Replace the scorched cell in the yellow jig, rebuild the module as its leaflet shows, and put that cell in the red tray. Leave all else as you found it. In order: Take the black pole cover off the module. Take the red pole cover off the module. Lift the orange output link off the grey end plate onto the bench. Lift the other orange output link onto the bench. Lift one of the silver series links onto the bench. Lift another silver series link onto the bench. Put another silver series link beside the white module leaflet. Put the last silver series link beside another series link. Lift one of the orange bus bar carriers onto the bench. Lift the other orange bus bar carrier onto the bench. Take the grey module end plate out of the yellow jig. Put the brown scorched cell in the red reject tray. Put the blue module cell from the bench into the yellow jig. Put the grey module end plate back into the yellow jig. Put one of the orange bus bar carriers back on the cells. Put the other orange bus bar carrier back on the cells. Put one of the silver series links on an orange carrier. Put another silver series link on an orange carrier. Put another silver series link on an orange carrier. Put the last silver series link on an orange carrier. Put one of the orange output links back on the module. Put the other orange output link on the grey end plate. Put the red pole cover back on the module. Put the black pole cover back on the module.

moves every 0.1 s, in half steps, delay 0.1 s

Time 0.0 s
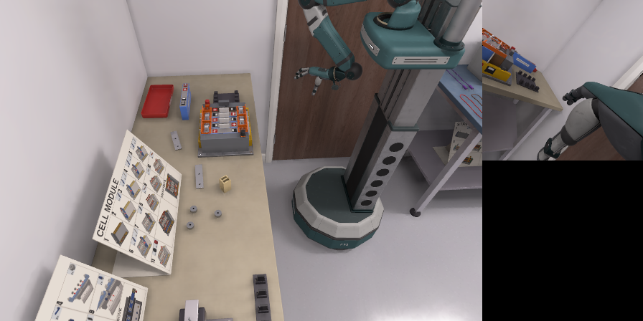C547 R575703559458588523428453551096t515488623i521606624m504606625e567606569

hold
Rm500498500
Ri498500500m500481499
Ri496500500m500456485
Ri495500500m501446462
Rm502461457
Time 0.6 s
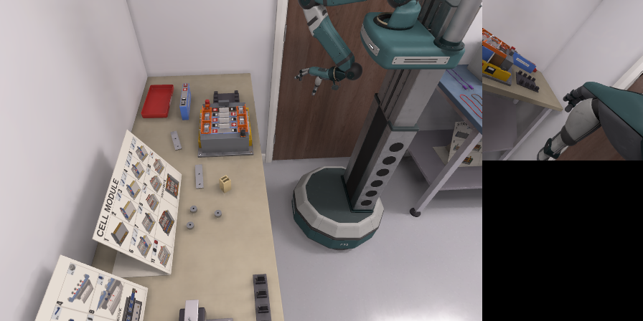C547 R575703559458588523428453551085t515488623i518605624m504571616e567606569

Ri498500500m502484470
Rm501496488
Rm500499494
Rt500501500i500499500m500500495
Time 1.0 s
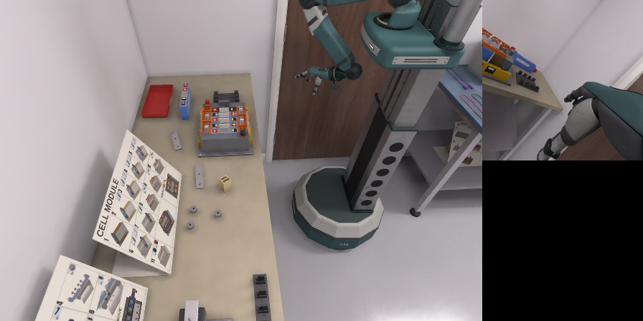C547 R575703559458588523428453551072t515488623i516605624m506544578e567606569

R502494512499504496500t500512501i500489501m500500497
R502484530497510490500t500513501i500487501
R506472552494516485500t500513499i500486495
R509462573491520479500t500511493i500486487
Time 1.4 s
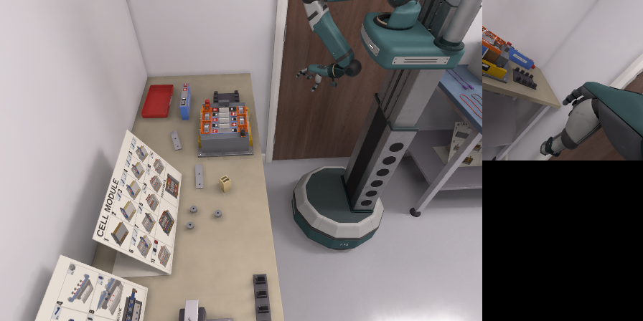C547 R575700563464590523429457555054t515500624i516593625m506544575e568602572

R511454587488522475500t500513485i500487484
R512450595486522474500t501510485i501490489
R515450599484520474500t501511489i501490495
R515450601482520474500t500505497i500501500
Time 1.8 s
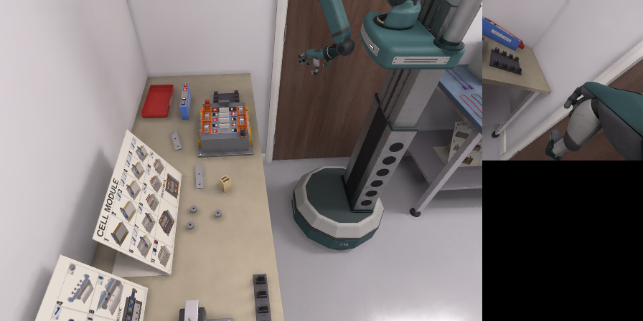C547 R578691582484597519432475569030t516515609i516575609m506544575e577574584

R517448603480518475500t500508497i501496497m500500498
R517448603480514475500t500504499i500496499m500500499
R517450603478512477500
R517450603477510479500i500498501m500500501
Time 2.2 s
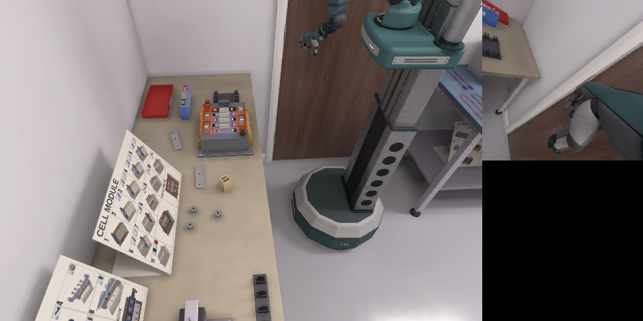C547 R581681603502600506439497579019t516523606i517570607m506544573e595544585

R518450605477510479500t501502500
R520450604475508480500t501503499i501496499m500500499
R518456592477506483500t501500500i500499500m500500501
R516462579480504487500t500500501i500501500
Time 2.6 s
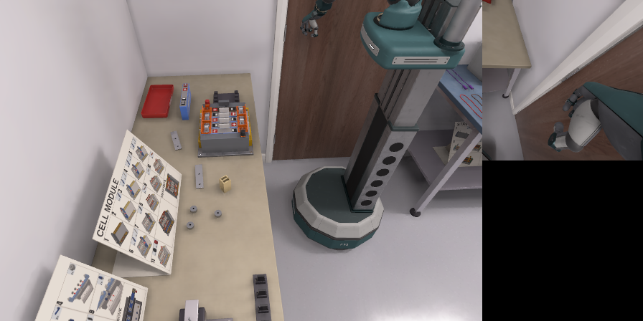C547 R585670624517598488445519581016t517525606i517567607m506544573e607531581

R513472559484502490500t500499501m500500501
R508480543489500494500
R506486529493500495500
R505490519495500497500
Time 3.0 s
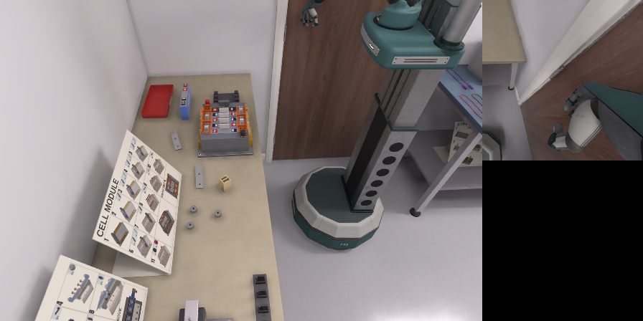C547 R587664636523595477448532579017t517524607i517569607m506544575e612531583

R503496510
hold
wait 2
B500500501
B501500505
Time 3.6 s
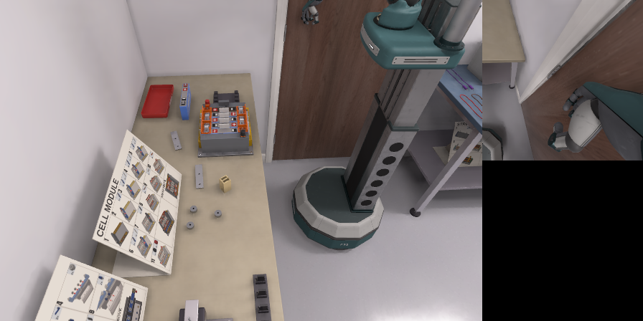C547 R587664637524594477448533579017t517524607i517569607m506544575e612531583

B502500511
B502500516
B503500521
B504500526
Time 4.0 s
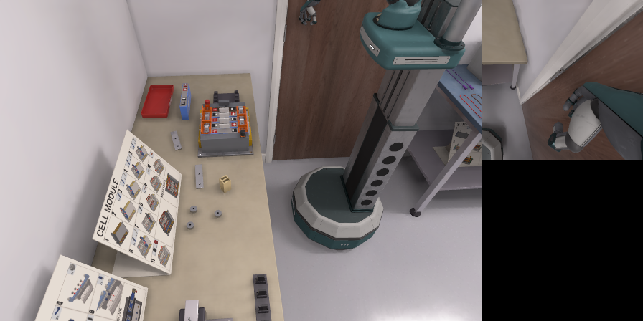C547 R584664635524594477446533578017t517524607i517569607m506544575e610531582

B504500532
B505500536
B506500541
B507500545
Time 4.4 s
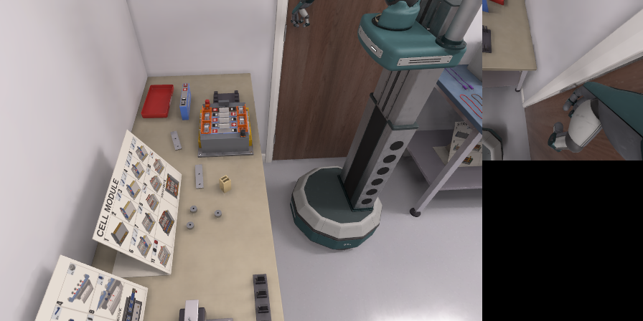C547 R572664628526594479439533573017t517524607i517569607m506544575e603531578

R498500498 B507500550
B507500554
B508501558
B509501562
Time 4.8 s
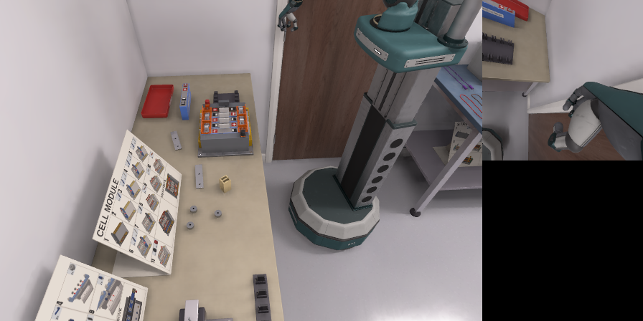C547 R555664615529594484429533563017t517524607i517569607m506544575e592531570

B510501566
R498500498 B510501569
B510501572
B510501574
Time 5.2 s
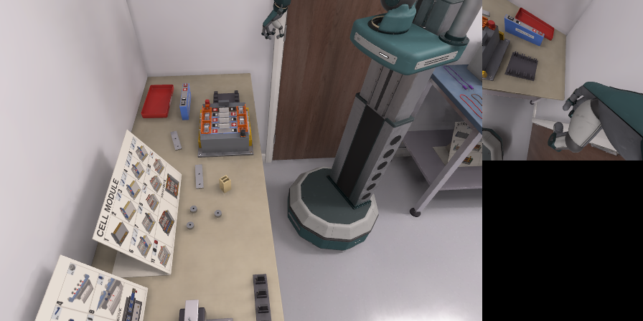C547 R535664595532594489419533548017t517524607i517569607m506544575e581531558

B511501577
B512501580
B512501583
B512501584
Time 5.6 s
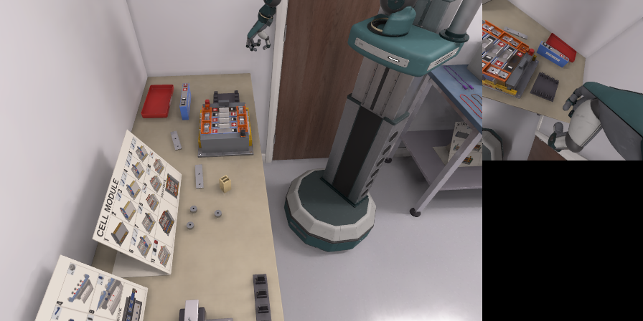C547 R517664566533594497410533528017t517524607i517569607m506544575e570531540

B512501585
B512501586
B512501587
B513501588
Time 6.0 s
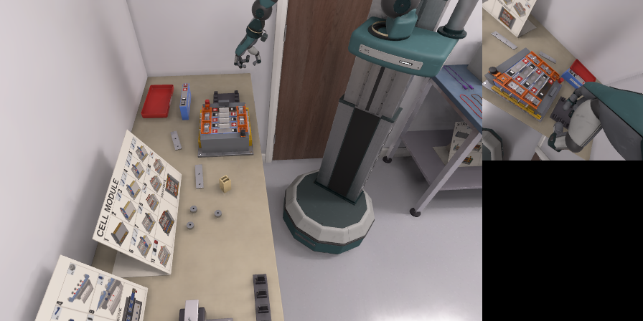C547 R506664530533594505406533505017t517524607i517569607m506544575e564531519

B513501589
B512501588
B512501588
B512501587
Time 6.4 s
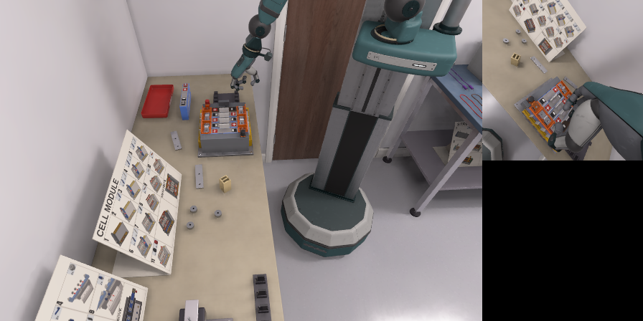C547 R504664491530594514408533480017t517524607i517569607m506544575e563531495

B512501586
B512501585
B512501583
B512501581
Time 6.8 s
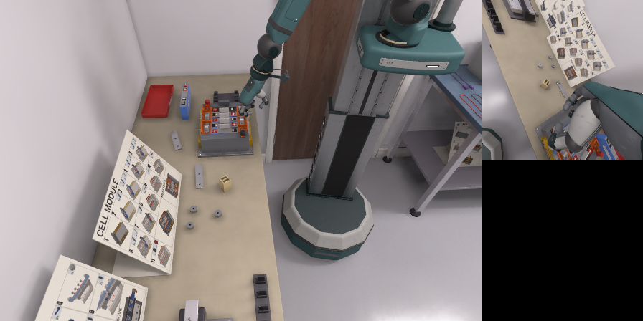C547 R514664450525594522417533454017t517524607i517569607m506544575e570531468

B511501579
B511501576
B511501574
B510501571
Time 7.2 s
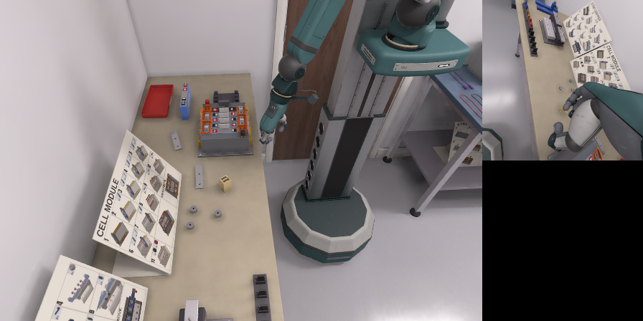C547 R528664423520594527428533438017t517524607i517569607m506544575e578531454

B509501567
B509501564
B509501559
B508501555
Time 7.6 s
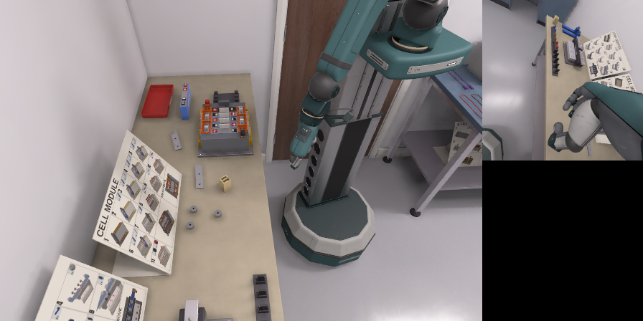C547 R550664397514594530444533424017t517524607i517569607m506544575e592531437

B507501552
B506501548
B506501543
B506501538
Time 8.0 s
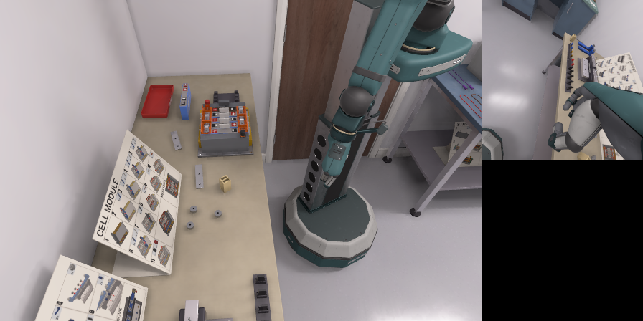C547 R565664384509594532455533417017t517524607i517569607m506544575e600531431

R500500500 B505501533
B504501529
B503501524
B502501519
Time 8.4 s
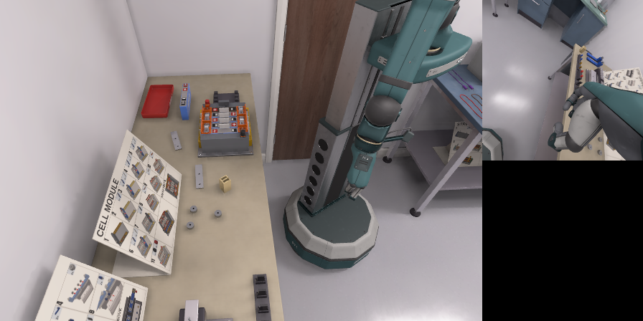C547 R578664376506594533463533413017t517524607i517569607m506544575e608531426

R498500500 B502501513
B501501508
hold
hold
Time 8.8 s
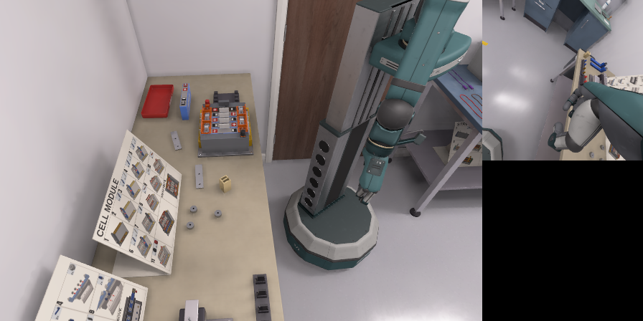C547 R583664373505594533467533411017t517524607i517569607m506544575e611531425

hold
B498500499
B493500498
B491500497
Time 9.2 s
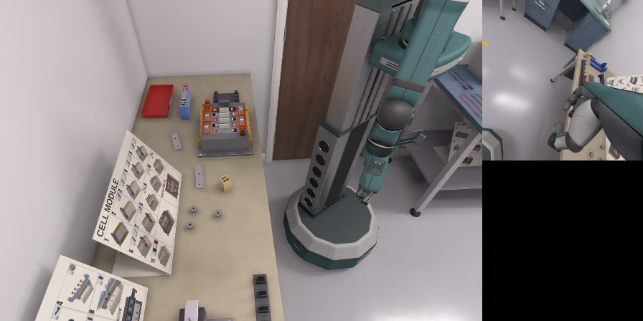C547 R582664373505594533467533412017t517524607i517569607m506544575e610531426

hold
B501500498
B505500492
B507500484
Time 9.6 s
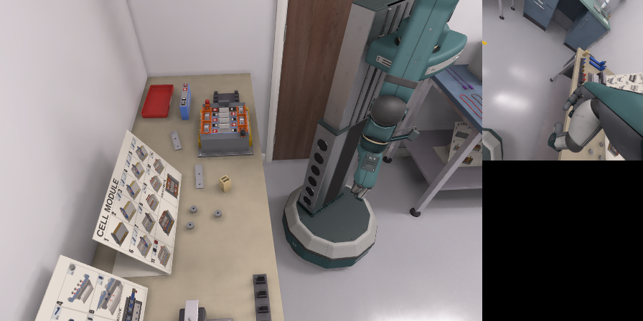C547 R580663376505594533467532412017t517524607i517569607m506544575e609531427

B510500477
B513500470
R500500500 B516499464
B518499459
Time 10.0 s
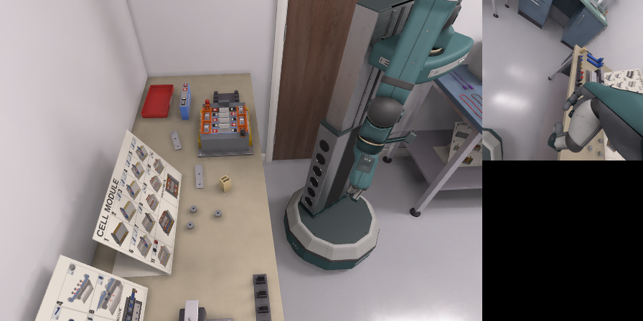C547 R576664375507594532462533413017t517524607i517569607m506544575e608531425

B521499455
B524499450
R498500500 B526498444
B528498438
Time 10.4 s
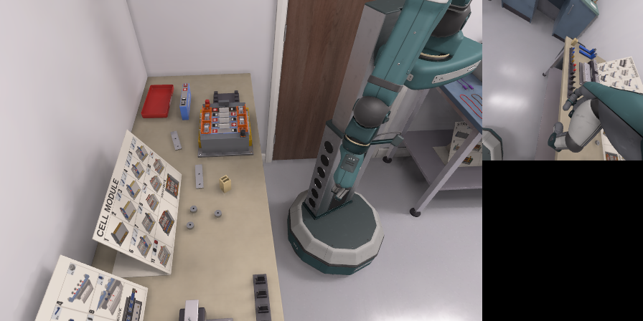C547 R567664376511594532452533419017t517524607i517569607m506544575e604531421

B531498435
B533497431
R500500500 B534497427
B536497424
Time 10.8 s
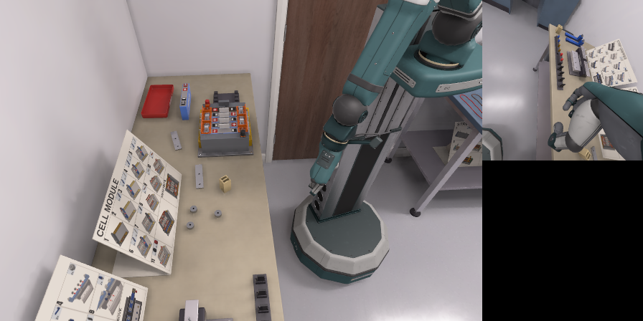C547 R553664379516594529438533429017t517524607i517569607m506544575e598531417

B538497423
B539496420
B540496417
R498500500 B541496418
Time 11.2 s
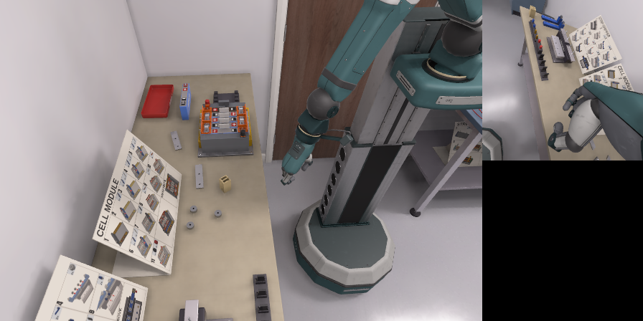C547 R535664388523594524421533448017t517524607i517569607m506544575e587531412

R498500502 B543496416
B543496415
B543496414
B543496414
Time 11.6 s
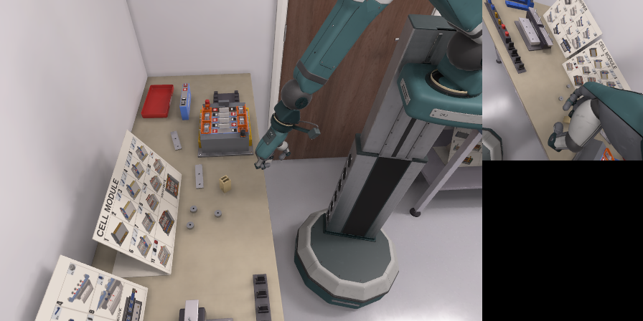C547 R522664398528594518412533466017t517524607i517569607m506544575e579531411

B543496415
B543495414
B542495415
B542496418
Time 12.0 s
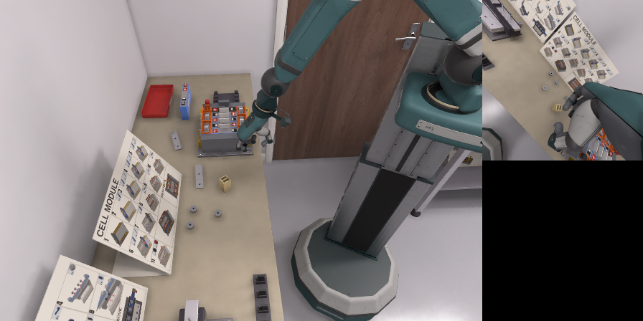C547 R510664415532594510406533491017t517524607i517569607m506544575e568531412

B542496420
B540496420
B539496422
B538496425
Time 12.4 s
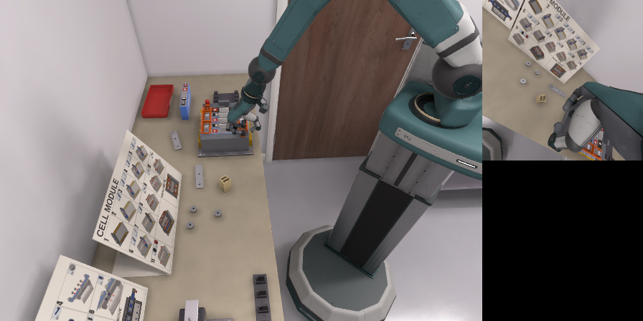C547 R502664432533594502407533514017t517524607i517569607m506544575e558531415

B536496428
B534496432
R500500500 B533497437
B531497442
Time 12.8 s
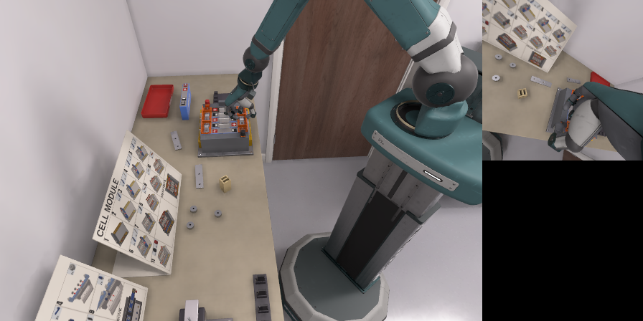C547 R500664450533594495412533535017t517524607i517569607m506544575e551531420

B529497446
R500500500 B526498451
B524498457
B521498461
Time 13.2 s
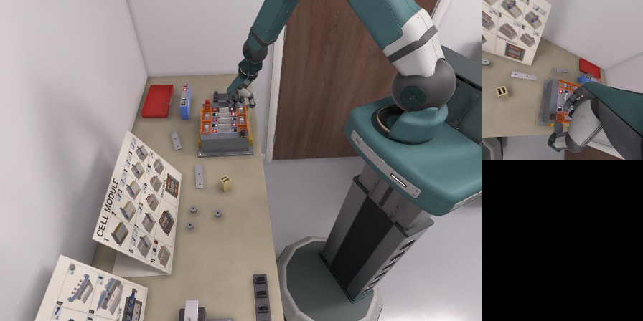C547 R500664464531594489420533550017t517524607i517569607m506544575e545531425

B519498465
B517499472
R500500500 B514499476
B511499480
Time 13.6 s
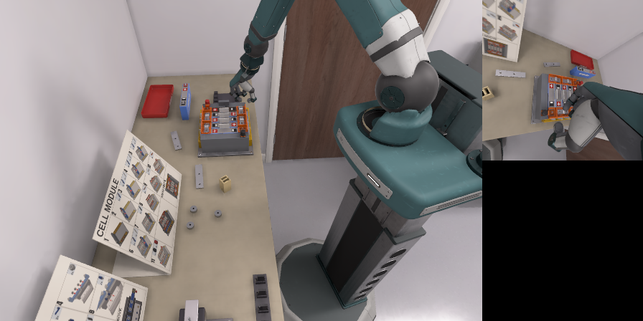C547 R502664472530594485426533559017t517524607i517569607m506544575e542531429

B508499484
R502500498 B506499489
R500500498 B503499494
hold
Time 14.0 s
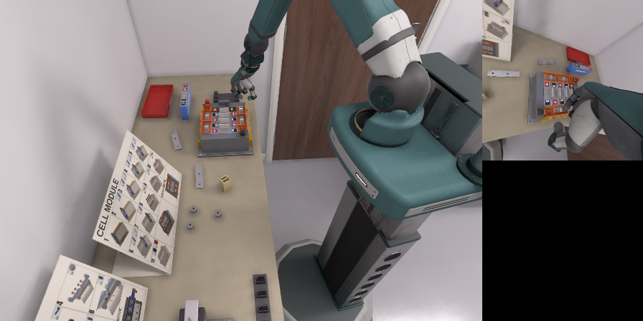C547 R502664476529594484429533563017t517524607i517569607m506544575e540531431

hold
hold
hold
hold
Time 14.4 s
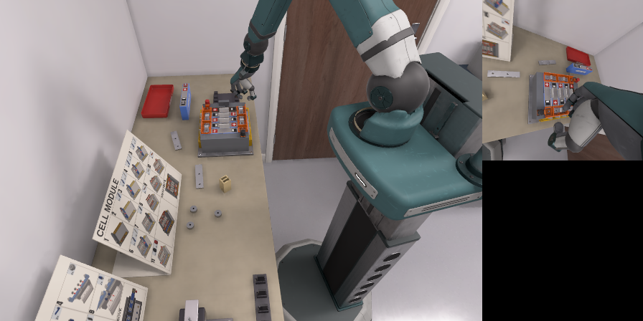C547 R502664476529594484429533563017t517524607i517569607m506544575e540531431

hold
hold
R500502500 B500500500
R500510500e500510500
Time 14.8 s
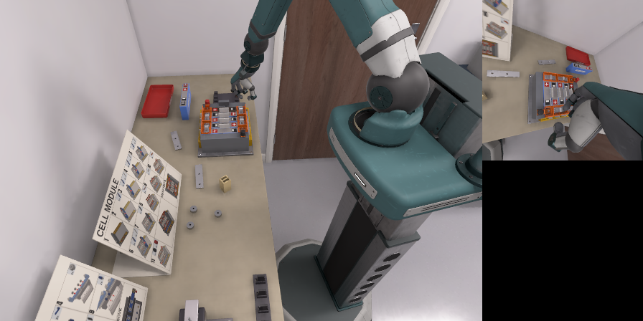C547 R502664476529594484430533563017t517524607i517569607m506544575e540531431

R500524500e500524500
R500540500e500538500
R500552500e496548503
R500550500e498548502
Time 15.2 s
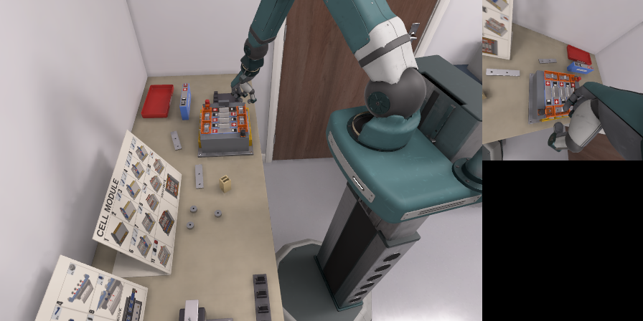C547 R502669476529594484430533563017t517524607i517569607m506544575e540536431

R500546500e498546502
R500540500e500540500
R500538500e500538500
R500536500e502538498
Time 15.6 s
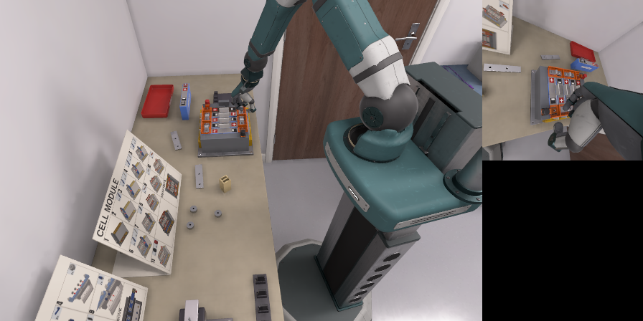C547 R502679476529594483430533563017t517524607i517569607m506544575e539546432

R500534500e503538495
R500526500e505530493
hold
hold
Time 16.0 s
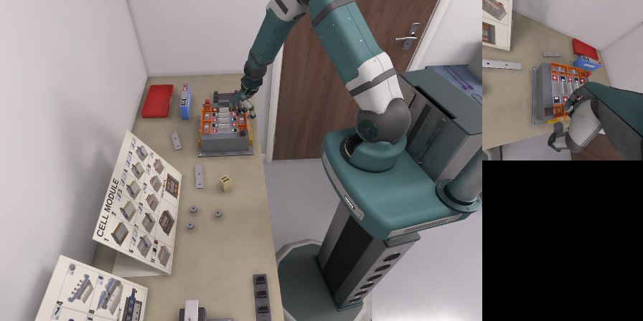C547 R502686476529594484430533563017t517524607i517569607m506544575e540554431

hold
hold
hold
R498508500509490503500
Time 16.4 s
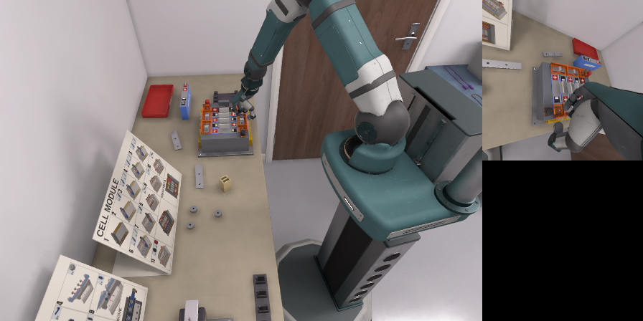C547 R502686476529594484430533563017t517524607i517569607m506544575e540554431

R496516503517480504500
R496520503521476505500
R497522505523476505500
R495522505525476504500
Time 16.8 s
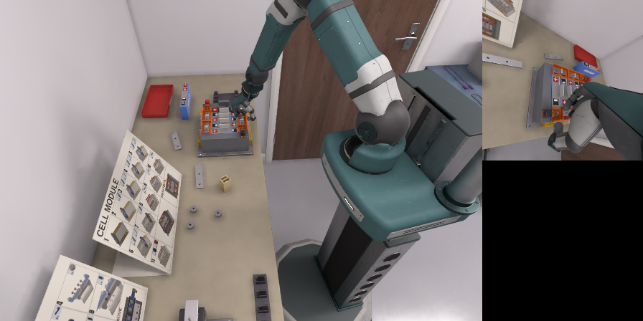C547 R502689477528596496422525557017t517524607i517569607m506544575e539555431

R495522505527474504500
R494524503527474504500
R496524503527476504500
R497524505529476502500
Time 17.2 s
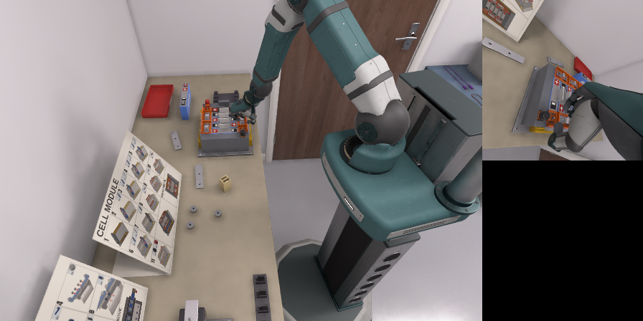C547 R500694479524595519412513545017t517524607i517569607m506544575e537558432

R495524505529478502500
R495524505529478502500
R497524505528480500500
R496526503522484501500
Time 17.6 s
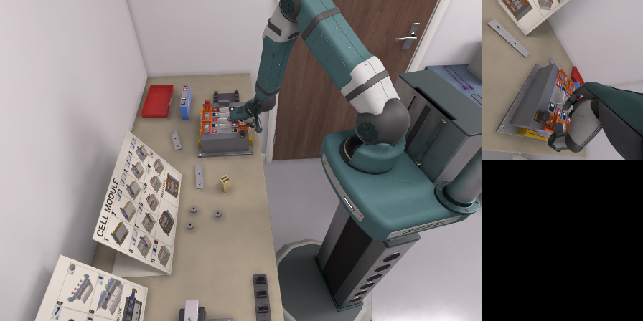C547 R499699481517589542405503531017t517524607i517569607m506544575e533564435

R498526502514490500500
R498520502
R500514500
R500508498502500502500
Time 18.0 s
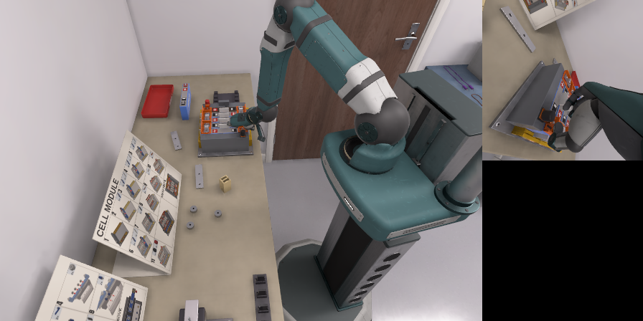C547 R499704482514584553403501524017t517524607i517569607m506544575e531571438

hold
R502500500500500500500
R500500500
R500500500
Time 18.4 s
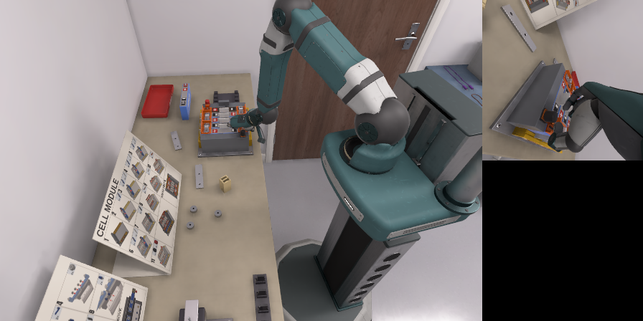C547 R499705482513583554403500524017t517524607i517569607m506544575e530572438

hold
hold
R502510500
R502520500
R502524502
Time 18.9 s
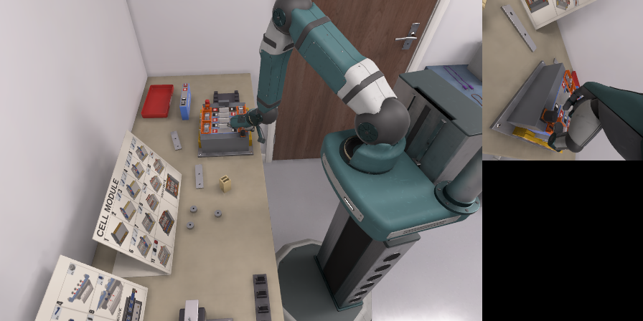C547 R499705482513583554403500524017t517524607i517569607m506544575e530572439

R500520502
R500516500
R500510498
hold
